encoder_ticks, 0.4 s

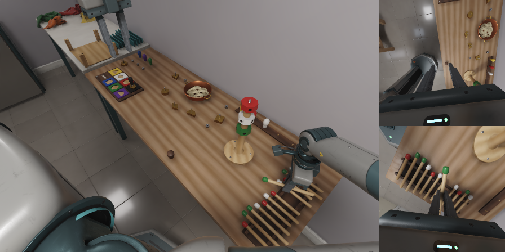R joints 97 61 -122 103 -93 64 123, 551 -424 116, 0 0 -100, 99 15 0, 11. L joints 128 41 -104 108 121 -93 136, 521 210 498, 0 0 -100, 95 -31 0, 44. Torso joints 761. Base. Camera 113 -325 803, 56 38 -74, 52 -85 -5
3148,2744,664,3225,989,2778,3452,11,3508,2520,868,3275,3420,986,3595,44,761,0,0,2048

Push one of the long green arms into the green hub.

3206,2731,663,3334,988,2823,3069,0,3507,2520,868,3275,3419,987,3595,44,761,0,0,2048
